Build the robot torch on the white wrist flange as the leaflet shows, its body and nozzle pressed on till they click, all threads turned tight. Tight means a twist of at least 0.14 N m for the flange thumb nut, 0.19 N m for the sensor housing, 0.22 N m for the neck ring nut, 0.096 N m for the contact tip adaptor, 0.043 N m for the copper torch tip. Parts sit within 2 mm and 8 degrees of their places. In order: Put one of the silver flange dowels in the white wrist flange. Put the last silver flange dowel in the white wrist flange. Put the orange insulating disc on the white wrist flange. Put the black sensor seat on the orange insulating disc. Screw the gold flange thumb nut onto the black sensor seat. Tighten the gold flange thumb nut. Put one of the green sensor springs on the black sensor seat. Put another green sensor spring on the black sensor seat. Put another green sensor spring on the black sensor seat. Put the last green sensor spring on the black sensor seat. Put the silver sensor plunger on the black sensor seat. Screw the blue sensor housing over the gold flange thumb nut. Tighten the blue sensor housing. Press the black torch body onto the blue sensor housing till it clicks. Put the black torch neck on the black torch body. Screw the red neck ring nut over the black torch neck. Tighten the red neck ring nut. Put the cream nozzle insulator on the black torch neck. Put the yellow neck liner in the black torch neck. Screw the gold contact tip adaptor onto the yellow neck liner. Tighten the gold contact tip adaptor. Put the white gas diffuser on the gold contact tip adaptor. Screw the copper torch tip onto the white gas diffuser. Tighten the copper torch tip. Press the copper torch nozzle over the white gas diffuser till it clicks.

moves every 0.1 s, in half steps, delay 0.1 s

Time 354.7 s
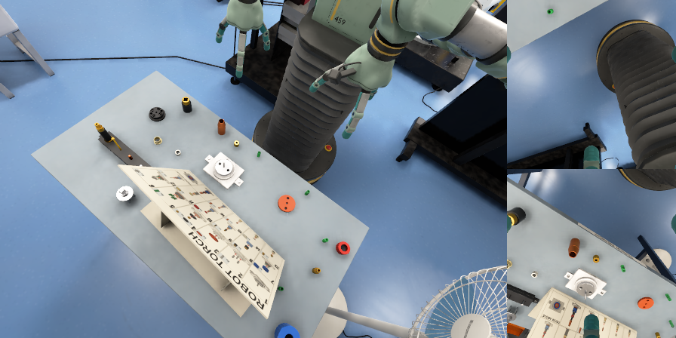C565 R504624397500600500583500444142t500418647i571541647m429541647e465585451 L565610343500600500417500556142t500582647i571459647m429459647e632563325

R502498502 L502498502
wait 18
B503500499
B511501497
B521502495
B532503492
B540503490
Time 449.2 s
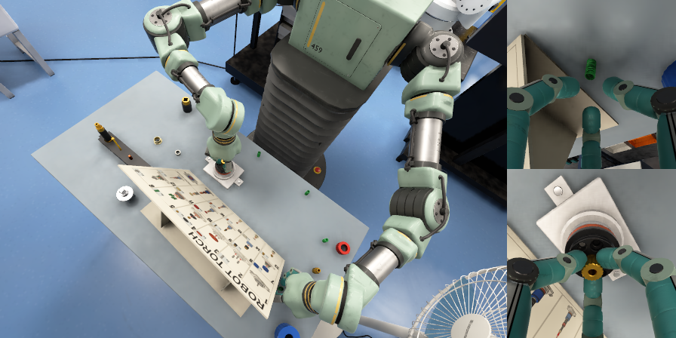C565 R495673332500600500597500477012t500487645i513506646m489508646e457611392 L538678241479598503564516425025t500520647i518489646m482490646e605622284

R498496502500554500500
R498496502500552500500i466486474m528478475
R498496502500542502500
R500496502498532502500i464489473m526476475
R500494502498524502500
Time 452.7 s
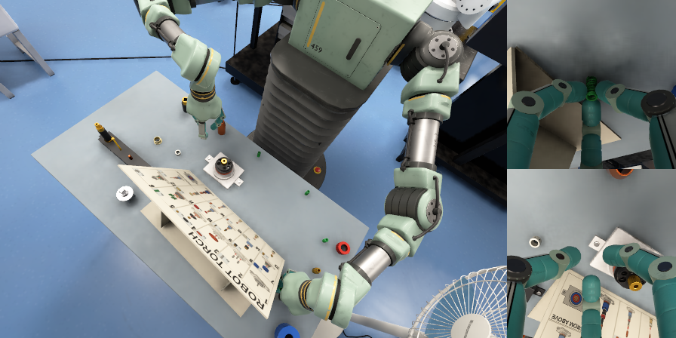C565 R481658353500600500581500441024t500480646i518510647m483510646e445603417 L538684242479598503564516425007t500513647i511493646m492495645e605625286

R421492619500484500500
R428496612500484500500
R434500601500486500500
R446506584502488500500
R458510566502490500500
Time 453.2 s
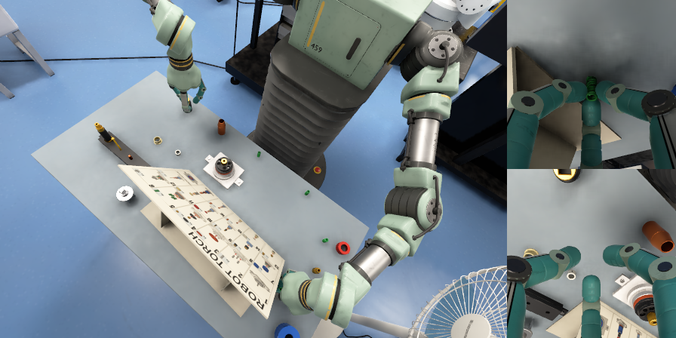C565 R464657377500600499587500451024t500480646i518510647m482510646e442600444 L538684242479598503564516425007t500513646i510493646m492495645e605625286

R473510542 L502498502i498504499
hold
hold
hold
R502498502
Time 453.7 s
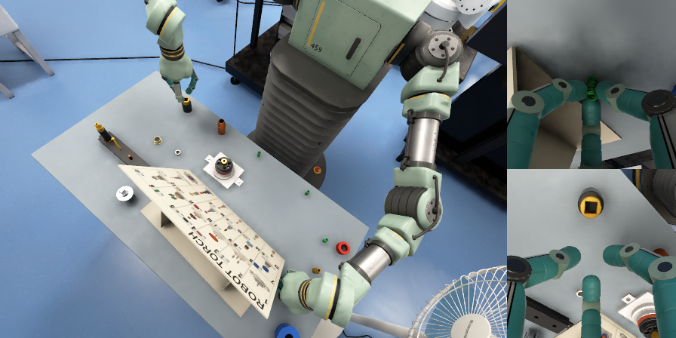C565 R458659385500600500589500455024t500480646i518510647m482510646e444600454 L538684242479598503564516425007t500513646i511493647m492495645e604625286

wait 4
R504496499
hold
hold
Li497504498m501499500
hold
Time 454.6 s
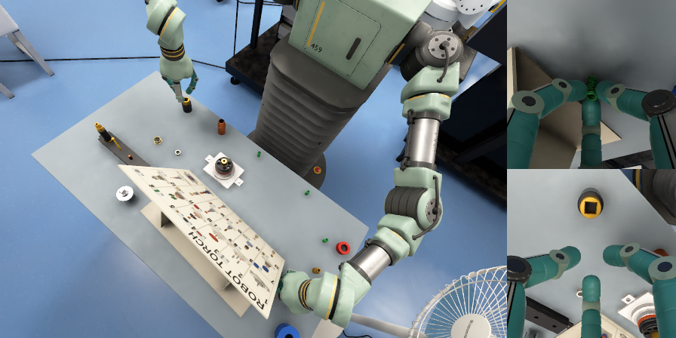C565 R459659385500600500589500455024t500480646i518510647m482510646e444600454 L538684242479598503564516425007t500513646i511493647m492495645e605625286

hold
L510478501
L522456501
L544434514500502498500
L561424536499502496500
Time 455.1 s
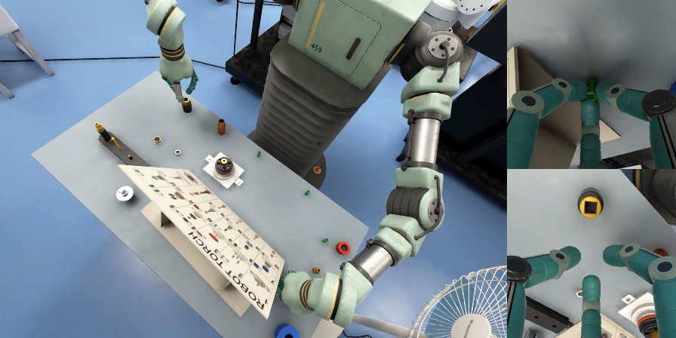C565 R459659385500600500589500455024t500480646i518510647m482510646e444600454 L538682241479598503565516425008t500513646i511493647m493494645e606624285

L550424572
R502498502 L522430604499504494500
L486444627
L459454634501504494500
L439464635501504494500i496504497m501501499
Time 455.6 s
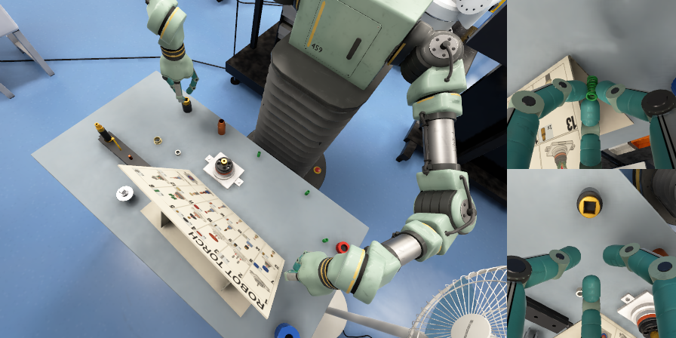C565 R459659385500600500589500455024t500480646i518510647m482510646e444600454 L545669254481598502564514424008t500513646i511493647m493494645e619620283

L427470635501504494500m501502499
L420476631
L418478632499502496500e412492505
L414480628499502496500e400486509
L412482626499504494500e393476512
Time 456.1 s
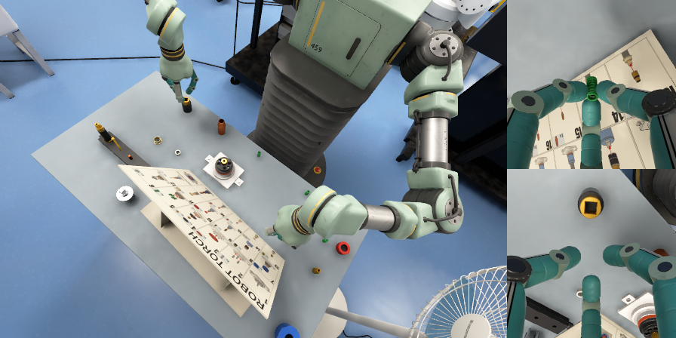C565 R459659385500600500589500455024t500480646i518510647m482510646e444600454 L532663280485599502563511423007t500513646i511494646m492495645e609620283

L409486625e383478519
L407488623499504494500
L405490621e376480536
L405490619499502496500e371476545
L404492617499504496500
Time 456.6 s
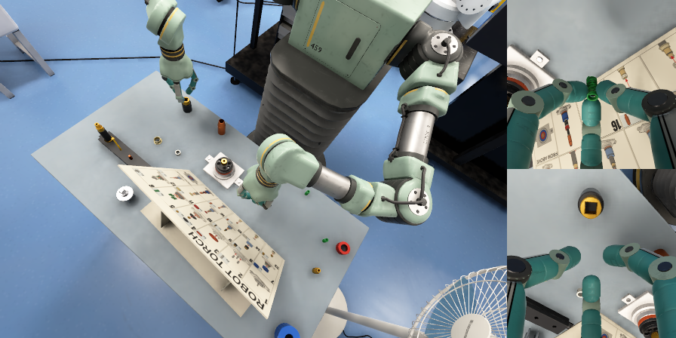C565 R459659385500600500589500455024t500480646i518510647m482510646e444600454 L514661303489599502561508422007t500513646i511494646m492495645e588616287

L406496613499504496500
L411500606499504496500e383480566
L419504593499502496500e399480563
L437512575
L455520554
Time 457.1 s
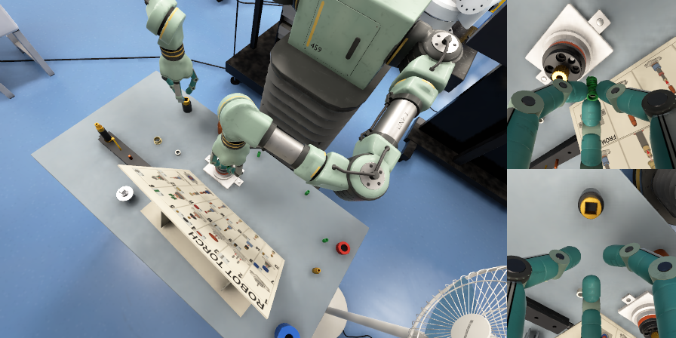C565 R458659385500600500589500455024t500480646i518510647m482510646e444600454 L497661323492600501560506420007t500513646i511494646m492495645e565612298

L474516534
hold
L497502506
hold
Lt500496498i498504498
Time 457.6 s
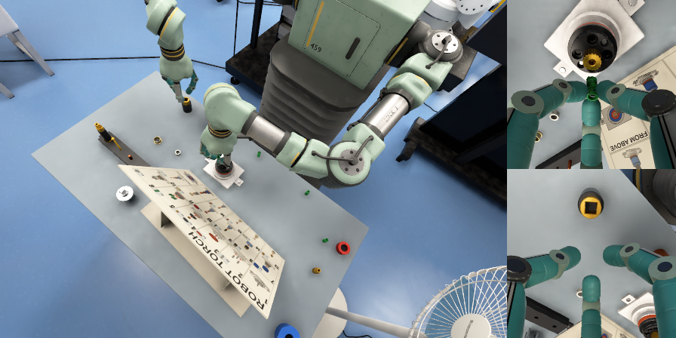C565 R459659385500600500589500455024t500480646i518510647m482510646e444600454 L490664332493600501560505420007t500513646i511494646m492495645e559612304

hold
hold
hold
hold
L504498499
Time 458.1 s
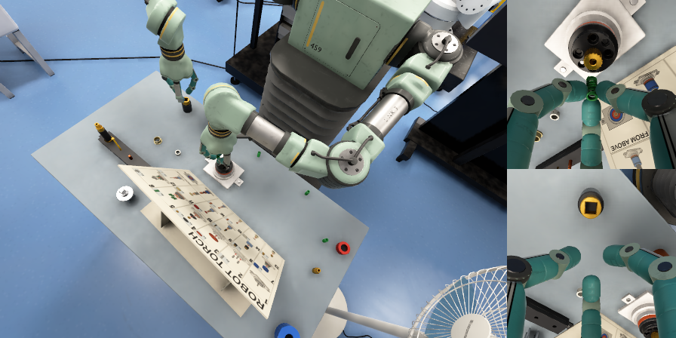C565 R459659385500600500589500455024t500480646i518510647m482510646e444600454 L489664332493600501560505420007t500513646i511494646m492495645e558613304

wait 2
L504500499
L504504499
L504508498
L504510499
L504512499
L504512499
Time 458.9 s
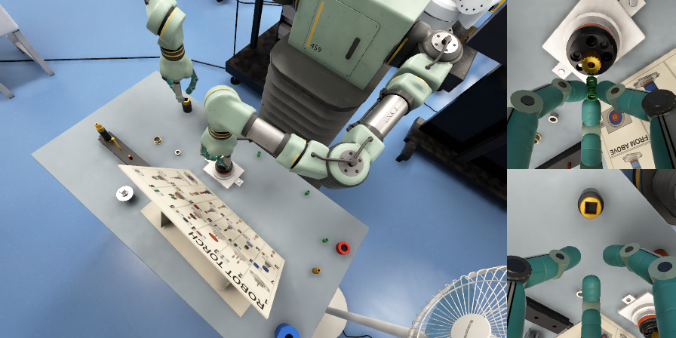C565 R459659385500600500589500455024t500480646i518510647m482510646e444600454 L490666331493600501560506420007t500513646i511494646m492496645e559613304

L504512499
L504512499
L504512501
L504512501
L502510502
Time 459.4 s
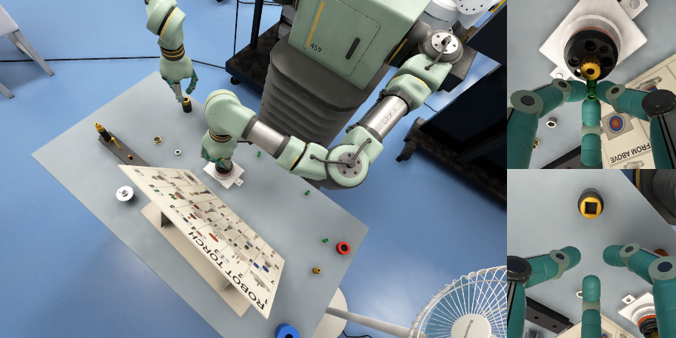C565 R459659385500600500589500455024t500480646i518510647m482510646e444600454 L490668331493600501560506420007t500513646i511494646m492496645e559615304

L500510500
L500508500
L502508500
L504506501t500497499i497503499m501500499
L504506501i498503499
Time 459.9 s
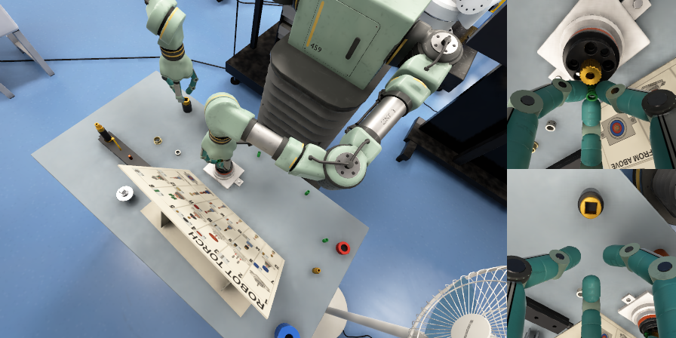C565 R459659385500600500589500455024t500480646i518510647m482510646e444600454 L490671331493600501560506420007t500513646i511494646m492496645e559617304

L504504499i497503499
L502502500
hold
hold
R528502486500492500500 Lt500498499i498503499
